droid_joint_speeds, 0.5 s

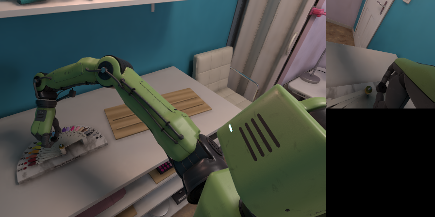R joints -46 126 58 75 71, 486 -488 91, 0 -1 -100, 37 93 -1, 9, tips 17 30 107, 18 62 108, 6 44 64, -10 42 57. Torso joints 557. Base. Camera 254 72 659, -25 -73 -64, -95 29 4

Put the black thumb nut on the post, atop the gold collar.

[-0.08, 0.05, -0.04, 0.19, -0.30, 0.95, 0.000, 0.000, 0.000, 0.000, 0.000, 0.000, 0.000, 0.000, 0.000, 0.000, 0.000, 0.000, 0.000, 0.000, 0.000, 0.000]
